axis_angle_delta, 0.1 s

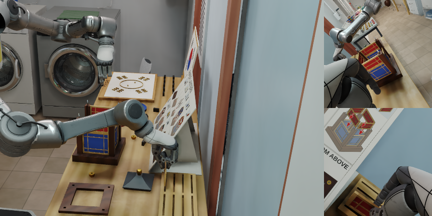R 789 -187 84, 7 0 -100, 99 8 7, 0, tips 17 42 134, 18 59 135, 7 47 77, -11 43 69. L 482 250 202, 0 0 -100, -17 98 0, 17, tips 15 -27 134, 16 -75 136, 7 -46 80, -11 -44 71. Base. Camera 848 -1397 842, -6 91 -41, 100 9 4

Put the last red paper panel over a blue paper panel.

right position: -1.9 1.1 3.4; rotation: -0.05 0.05 1.00 10.0; thumb: 0.1 1.0 -0.3; index: 0.2 -1.0 -0.3; middle: 0.0 0.0 -0.2; ring: 0.0 0.0 -0.3
left position: 0.0 0.0 0.0; rotation: 0.76 -0.65 0.03 0.1; gripper: 1.7; thumb: 0.0 0.0 0.0; index: 0.0 0.0 0.0; middle: 0.0 0.0 0.0; ring: 0.0 0.0 -0.1
base: 0.0 0.0 0.0
